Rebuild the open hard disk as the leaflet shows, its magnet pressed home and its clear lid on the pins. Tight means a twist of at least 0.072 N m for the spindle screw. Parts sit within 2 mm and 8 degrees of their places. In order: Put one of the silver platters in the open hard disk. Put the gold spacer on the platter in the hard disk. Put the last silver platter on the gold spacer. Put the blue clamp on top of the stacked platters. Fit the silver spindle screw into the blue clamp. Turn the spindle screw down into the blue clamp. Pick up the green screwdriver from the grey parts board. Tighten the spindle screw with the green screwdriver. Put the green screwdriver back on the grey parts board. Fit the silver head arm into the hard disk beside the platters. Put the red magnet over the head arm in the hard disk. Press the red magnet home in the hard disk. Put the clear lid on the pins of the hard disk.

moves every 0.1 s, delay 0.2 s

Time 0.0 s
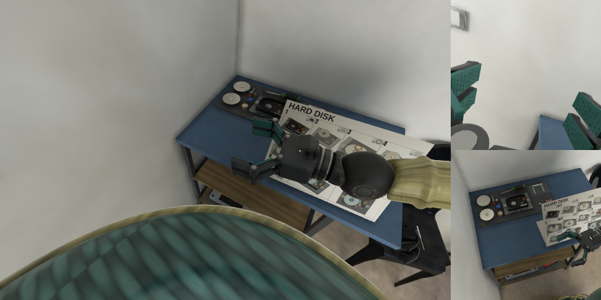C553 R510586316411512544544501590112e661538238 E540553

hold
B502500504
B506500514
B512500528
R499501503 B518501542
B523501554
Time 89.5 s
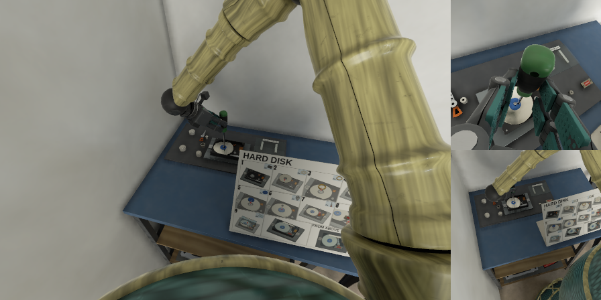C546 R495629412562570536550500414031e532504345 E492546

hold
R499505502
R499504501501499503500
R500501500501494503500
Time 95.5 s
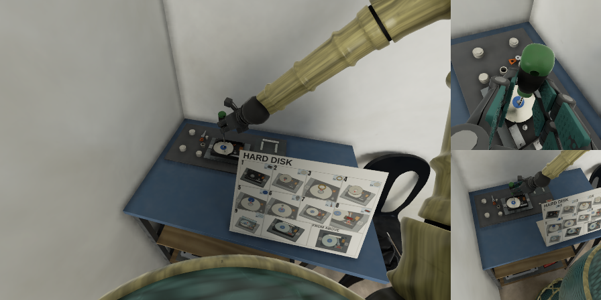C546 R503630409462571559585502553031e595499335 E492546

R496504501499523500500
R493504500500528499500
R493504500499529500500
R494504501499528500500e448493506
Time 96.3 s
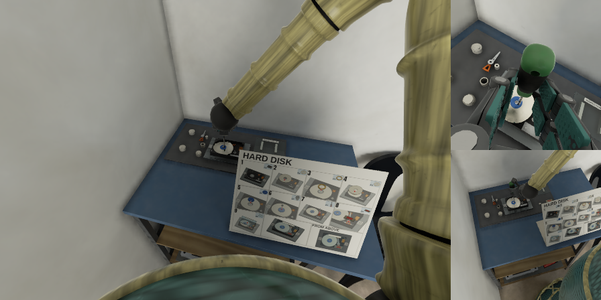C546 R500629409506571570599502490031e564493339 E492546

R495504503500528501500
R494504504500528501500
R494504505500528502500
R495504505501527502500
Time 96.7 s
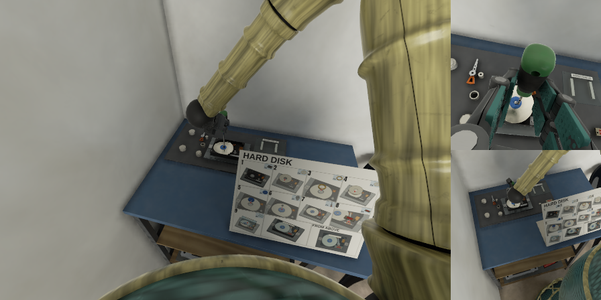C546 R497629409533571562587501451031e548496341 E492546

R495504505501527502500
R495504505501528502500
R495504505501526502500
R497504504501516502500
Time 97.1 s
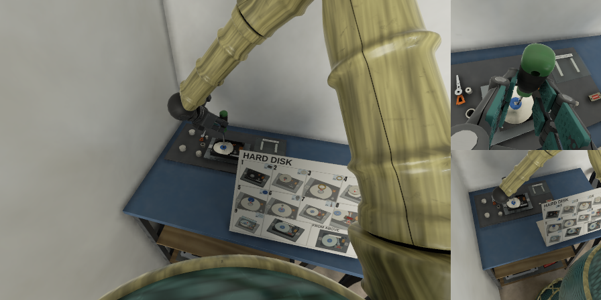C546 R495629411555571544561502421031e537502345 E492546

R499504502501506502500
hold
hold
R499501501500496502500
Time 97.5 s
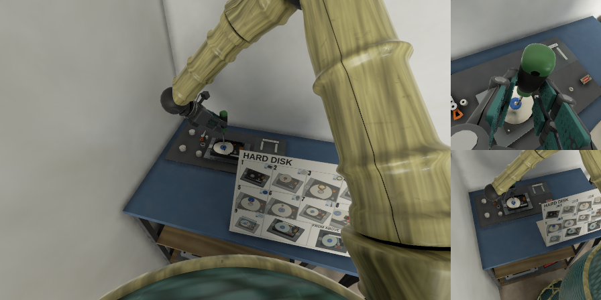C546 R495629412561570537550502413031e534505347 E492546

R500498500501488502500
R504498497501473502500
R507498495501459501500
R508498494500451500500
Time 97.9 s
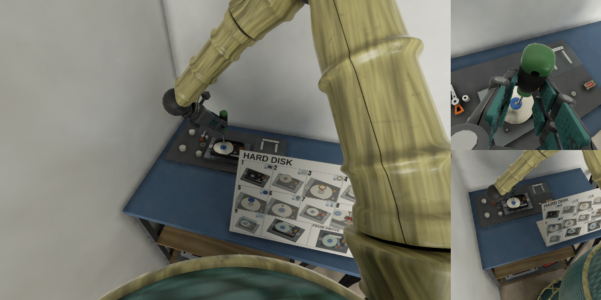C546 R496629411551571548566503425031e540501344 E492546

R509498496499450499500
R509499498499451500500
R510500499500450500500
R511499501500450500500e582509491
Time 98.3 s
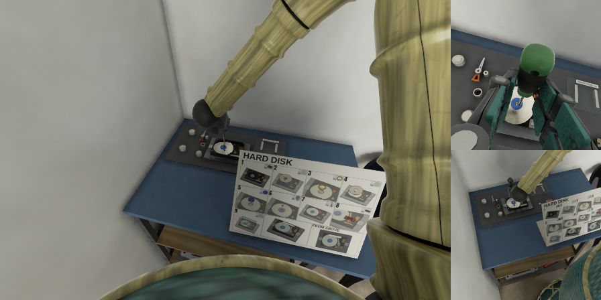C546 R499629409506571570599503488031e564493338 E492546

R511500503500453500500
R507502504500468499500
R504505504501486500500
R500504503
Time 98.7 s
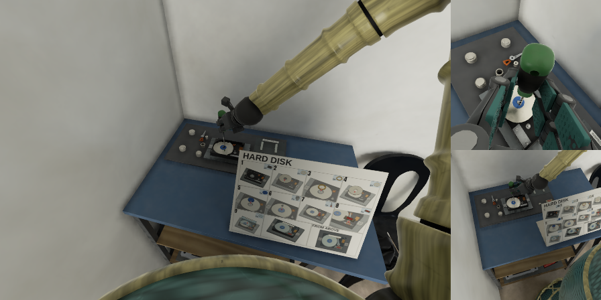C546 R503629409464572560587502549031e592498334 E492546

R499503501
R500503502499500499500
hold
hold
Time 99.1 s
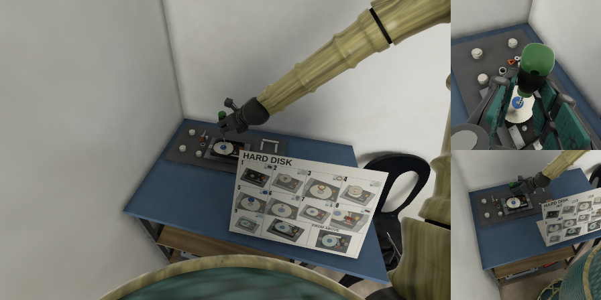C546 R503630409462571559585502553031e596500335 E492546

R498503501499512500500
R496503500499523500500
R493503499499528499500
R493503500499528500500e448489507
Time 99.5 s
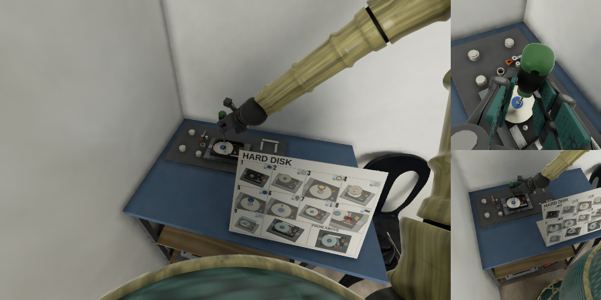C546 R502630409471571565592502539031e590499336 E492546

R494503500499528501500e448492506
R495504501499528501500e451496506
R494504502499528501500e453499506
R494504502499528501500e456503506
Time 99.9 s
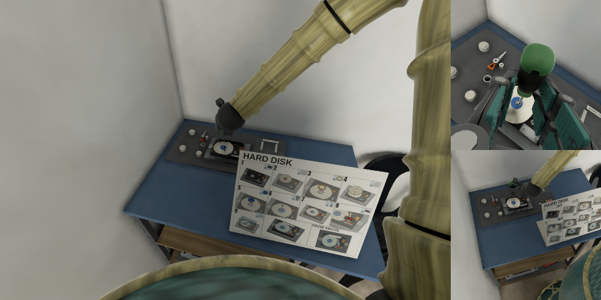C546 R500630409499571571600502500031e569494338 E492546

R494504502499528501500
R494504503499528501500
R494504504500528502500
R494504504500528502500
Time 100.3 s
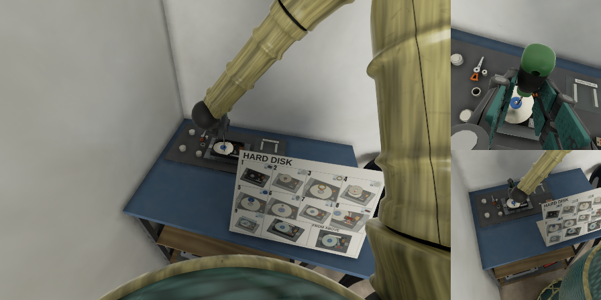C546 R498629409527571565592501461031e552495341 E492546

R495504505500527502500
R495504505501527502500
R496504505502527502500
R496504505501525502500
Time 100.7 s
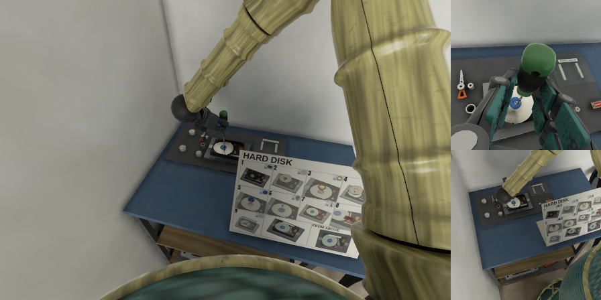C546 R496629411551571549569501428031e540501344 E492546

R497504504501516502500
hold
hold
R500500500501496502500
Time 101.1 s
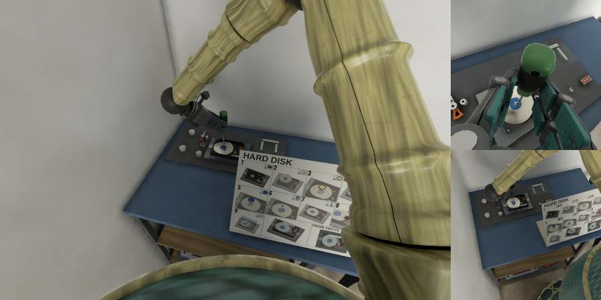C546 R495630412561570536550501413031e535506347 E492546

R501498499501488502500
R504497497501473502500
R506497495501459501500
R509498494500452500500
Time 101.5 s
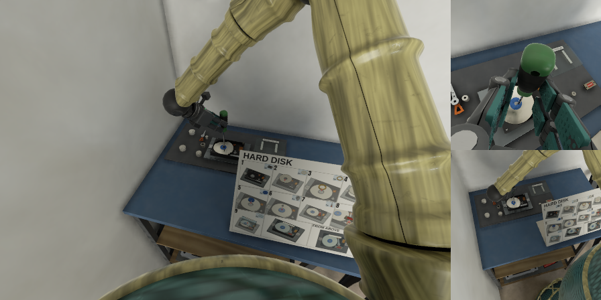C546 R496629411551571548567503425031e540501344 E492546

R509499495499450500500
R510500497499450500500
R511499499500450500500
R511499501500450500500
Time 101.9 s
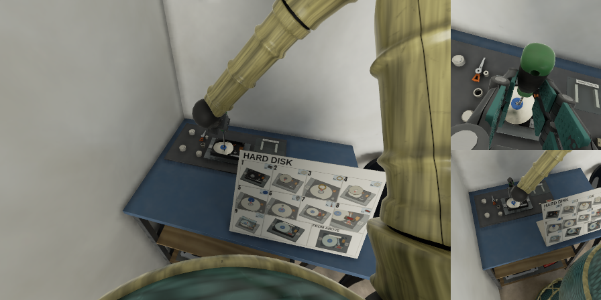C546 R499629409513571569598503479031e557494339 E492546

R511500503500453500500
R508503503500468500500
R503505503501485500500
R499504503501496499500
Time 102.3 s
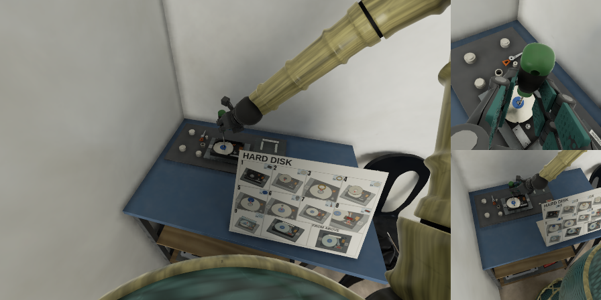C546 R503629409466572561589503546031e590498335 E492546

R499502501
hold
hold
hold
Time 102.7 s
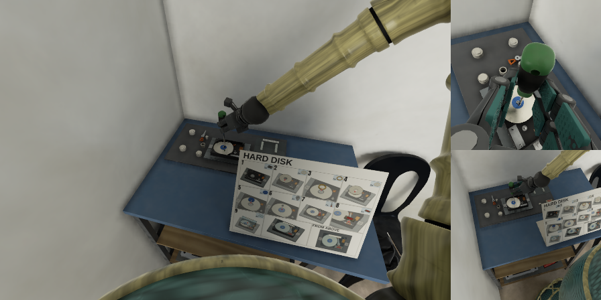C546 R503630409462571559585501553031e597501335 E492546

R498502501499512500500e478492503
R496503500499523499500
R493503499499528499500
R493503499499528500500
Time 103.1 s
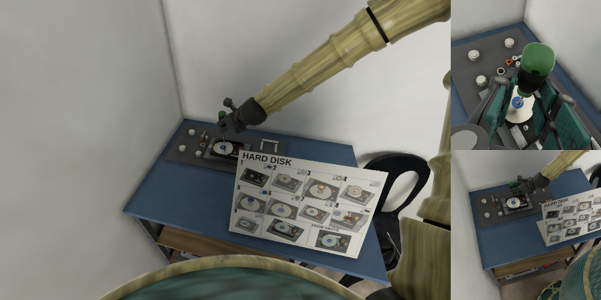C546 R502630409471571564592502539031e589499336 E492546

R495503500499528500500
R496503501499528501500
R494503501499528501500
R494503502500528501500
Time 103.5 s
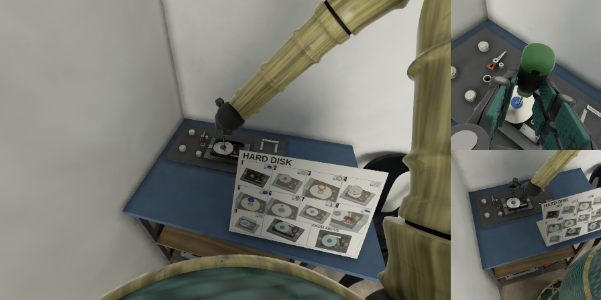C546 R500630409499571571600502500031e571495339 E492546

R494503502500528501500
R494503503500528500500e458506506
R494503503500528501500e462509506
R495503503500528502500
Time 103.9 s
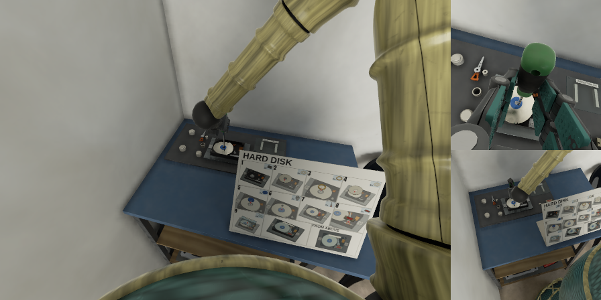C546 R498630409527571565592502461031e553496341 E492546

R495503504501528502500
R495503505501528502500
R495503505501527502500
R496503504501525502500
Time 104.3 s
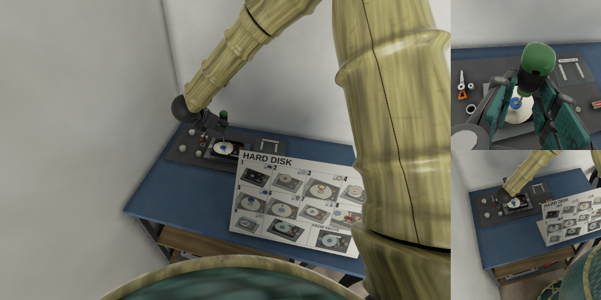C546 R496630411550571549569502427031e540501345 E492546

R497503503501516502500
hold
hold
R500500500501496502500
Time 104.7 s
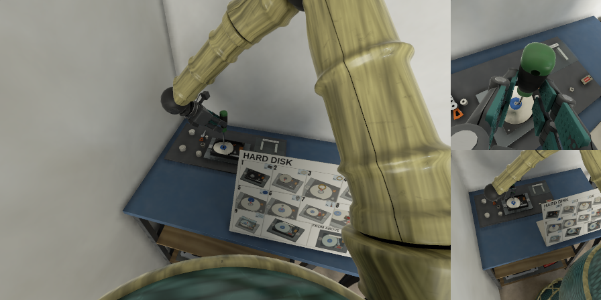C546 R495630412561571536550502413031e536506347 E492546

R501497499501489502500
R504497497501473502500
R507497494501458500500
R509497493500451499500
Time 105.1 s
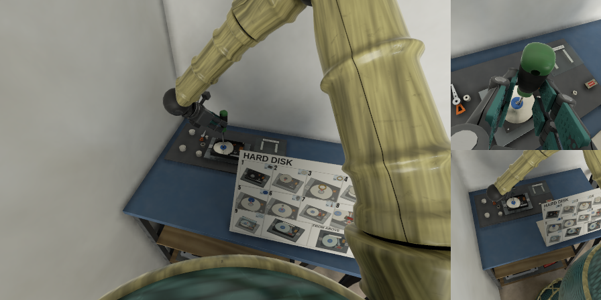C546 R496629411551571548566503425031e541502344 E492546

R510499495500451499500
R510500497499450500500
R510500499499450500500
R511499501500450500500
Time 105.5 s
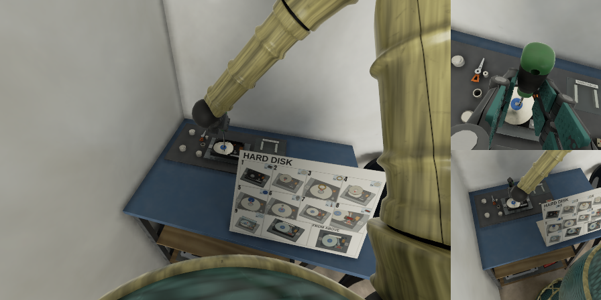C546 R499629409507571570599502488031e565494339 E492546

R511499502500453500500
R508503502500468500500
R504505502500486500500
R500504503
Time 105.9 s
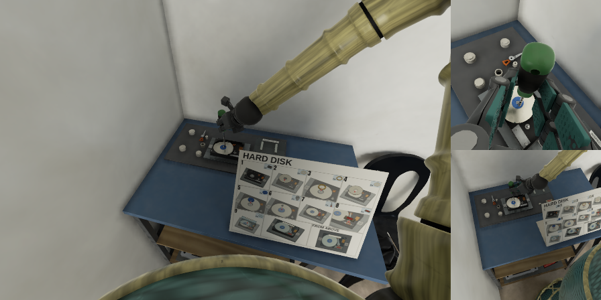C546 R503629409464572560587502549031e594499334 E492546

R499502502
R500502502500500500500
hold
hold
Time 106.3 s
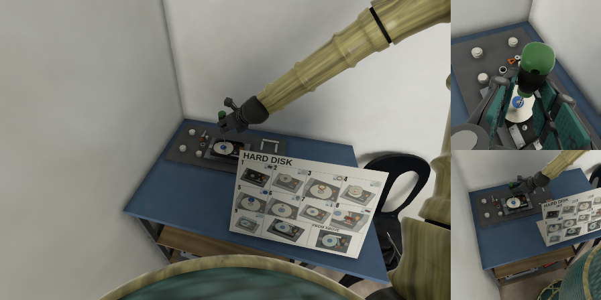C546 R503630409462571559585502553031e597501335 E492546

R497502501500512500500e479494504
R495502500500523499500
R493502499500528499500
R493503499499528500500
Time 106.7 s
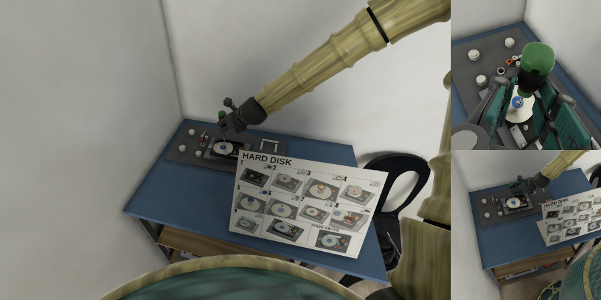C546 R502630409471571564592502539031e590499336 E492546

R495503499499528501500
R495503500499529500500
R494503501499528500500
R493503501499528501500
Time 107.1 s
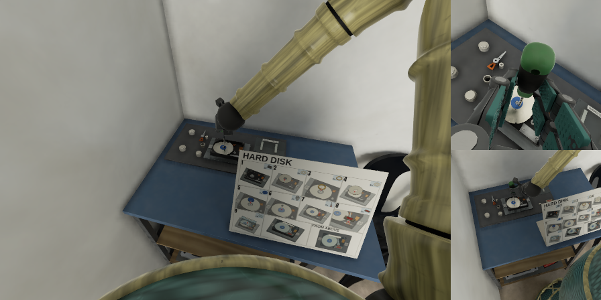C546 R500630409499571571600502500031e571496339 E492546

R494503502500528501500
R496503502500528501500
R495503503500528501500
R494503503500528501500
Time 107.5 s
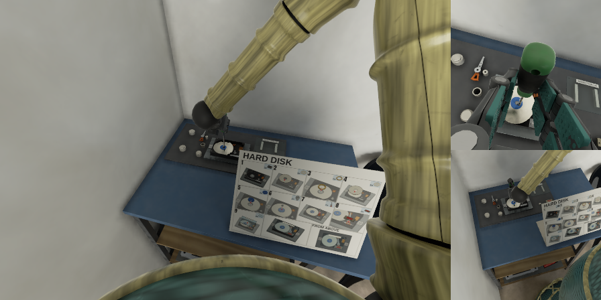C546 R498630409526571566592502461031e554497342 E492546

R495503504500528501500
R495503504500528501500
R496503505500528502500
R496503504501525502500
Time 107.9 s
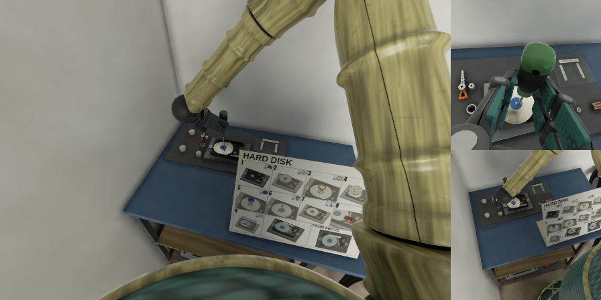C546 R496630411550571550569502428031e542502346 E492546

R497503502501516502500
R498503501501506502500
R499503500
hold
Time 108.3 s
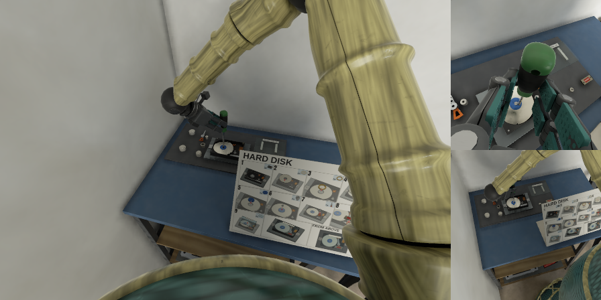C546 R495630412561570536550502413031e537507348 E492546

R499502500501500502500
R499500500501496502500
R500497499501489502500
R504496497501473502500
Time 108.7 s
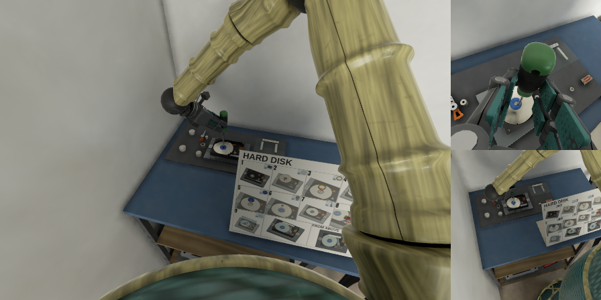C546 R495630412560571538552502415031e538506348 E492546

R508497494500458500500
R510498493500452499500
R510499494500451499500
R510500497500450500500
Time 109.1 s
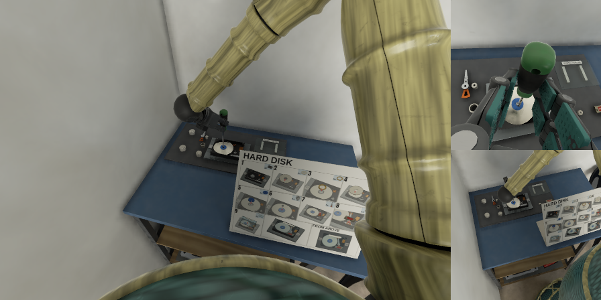C546 R497629410531571563588503453031e552497342 E492546

R511500498499449500500
R511499500499450500500e581507487
R510499502500452500500e572512487
R507502502500468500500e547513493
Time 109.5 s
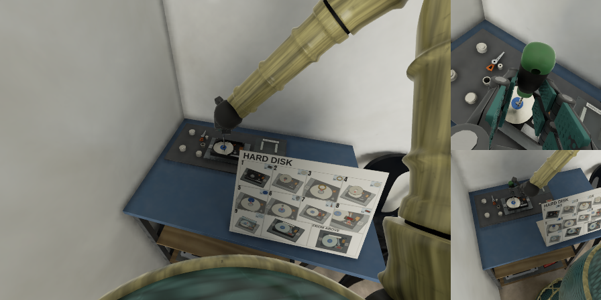C546 R501629409481572567597502525031e583497337 E492546

R504505502500485500500
R500504502
R499502501
hold
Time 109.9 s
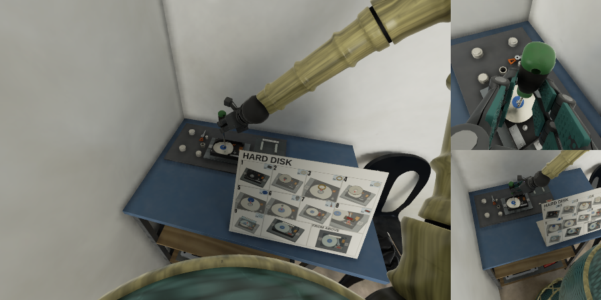C546 R503630409462572558585502553031e597501335 E492546

hold
hold
R498502500500512500500
R496502499500523499500
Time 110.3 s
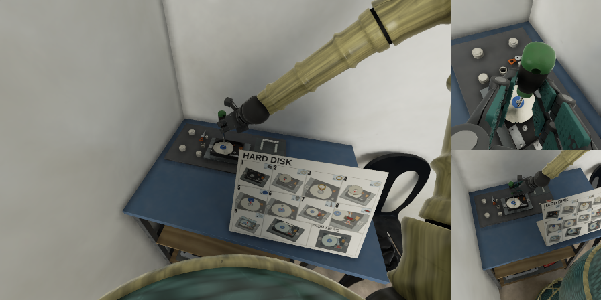C546 R503630409462571559585502553031e597501335 E492546

R494502499500527499500
R493502499499528500500e454491508
R494502499499528501500e451492507
R494502500500528501500e452495507
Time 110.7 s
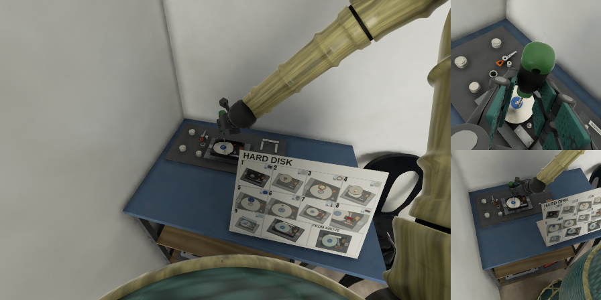C546 R501630409485571569598502520031e583498338 E492546

R494503500500528500500e454499507
R494503501499528500500
R494503501499528501500
R494503502500528501500
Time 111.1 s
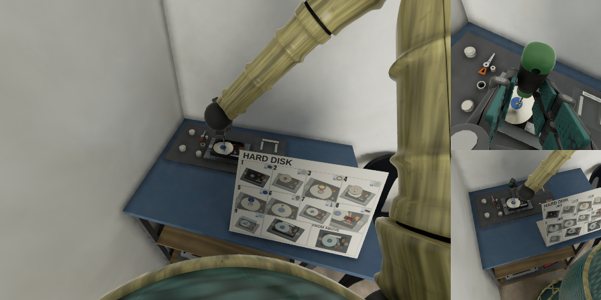C546 R499630409513571569598502480031e563496341 E492546

R495503503500528501500
R495503503500528501500
R495503503500527501500
R495503504500527501500
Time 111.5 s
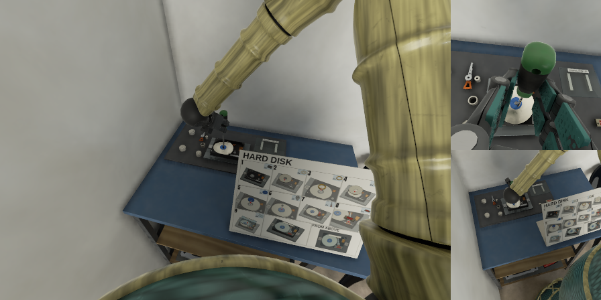C546 R497630410539571559582502443031e549500344 E492546

R495503504500528501500
R495503504501526502500
R497503502501516501500
R499503501500506502500
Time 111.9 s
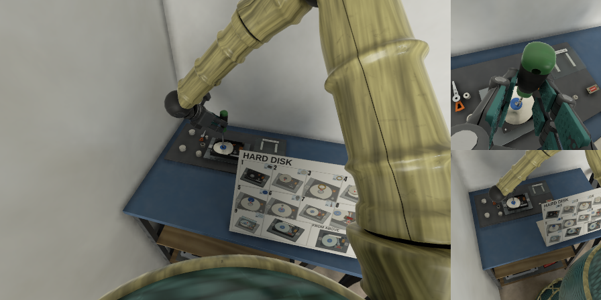C546 R495630412559571540554502416031e539506348 E492546

hold
hold
hold
R500500499500495500500
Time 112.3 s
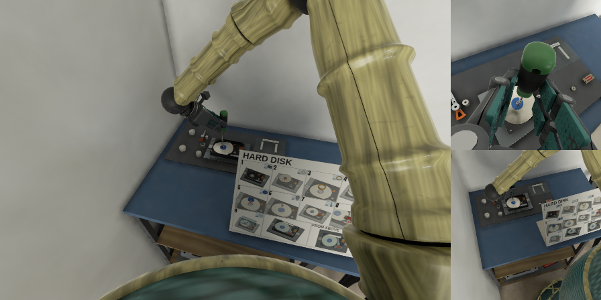C546 R495630412560571537550503413031e538507349 E492546

R502497497500488500500
R505496495500473501500
R508497494500459500500
R510498493500452500500
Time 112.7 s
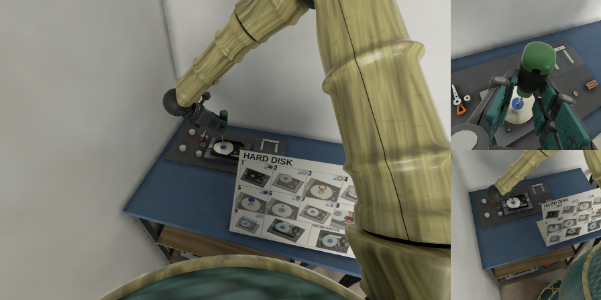C546 R496629411551571549567503425031e543503345 E492546

R510499494499450500500
R510499497499450500500
R510499498500450500500
R510499500500450500500e579507487
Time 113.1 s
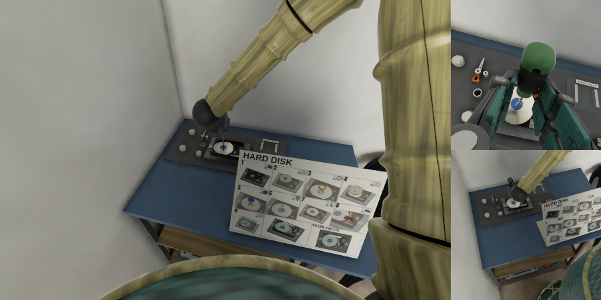C546 R499629409507571570599503488031e568496340 E492546

R510500502500452500500
R507502502500468500500
R504505501500485500500
R500504501
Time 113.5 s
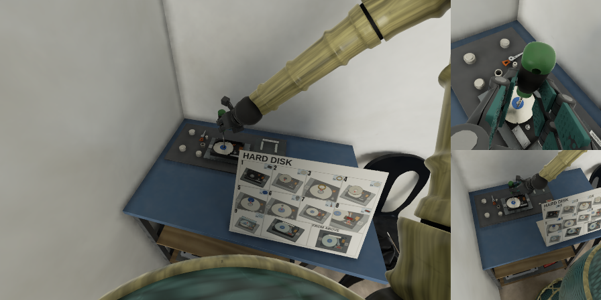C546 R503629409464572560587503549031e595500335 E492546

hold
hold
hold
R500497501
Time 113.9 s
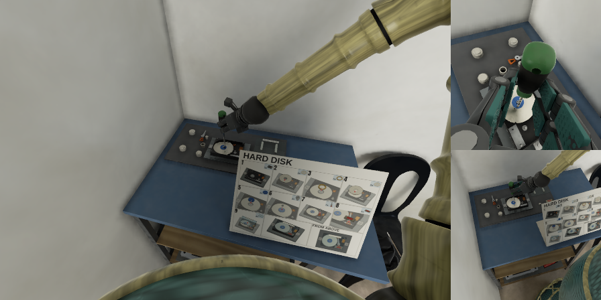C546 R503630409462571559585502553031e598502335 E492546

R500493501500501500500
R499493501502505501500
R498496499504510502500
R497500499504512504500
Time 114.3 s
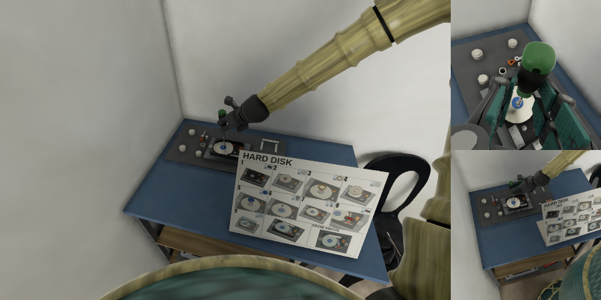C546 R503628409463571560586502550031e598501334 E492546

R497501499504511504500
R498501498503507502500
R499500499501503501500
hold
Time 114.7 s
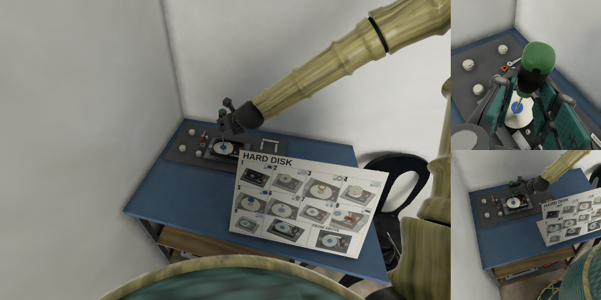C546 R502628409470566569593504537031e600507337 E492546

hold
hold
hold
R500499499
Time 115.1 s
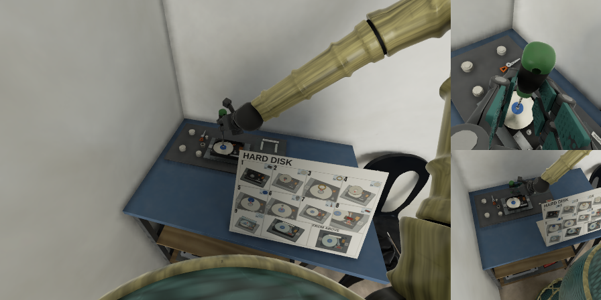C546 R502628409470566569593505536031e600507338 E492546

hold
R501500499
hold
hold
hold
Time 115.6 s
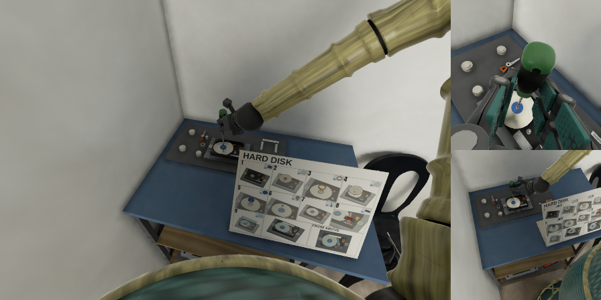C546 R503628409470566569593504536031e601507337 E492546

R499500500
hold
R499502500
R499504500
R500505500
R500505500
R500504500
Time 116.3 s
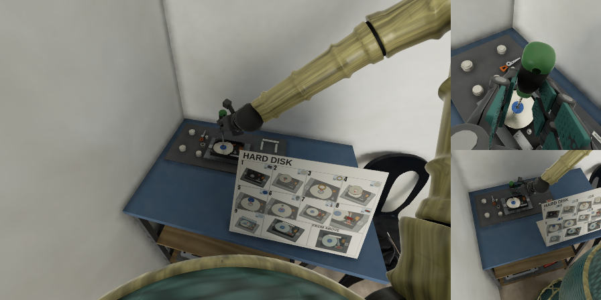C546 R502630409470566569593504536031e601508339 E492546

R500499500
hold
hold
hold
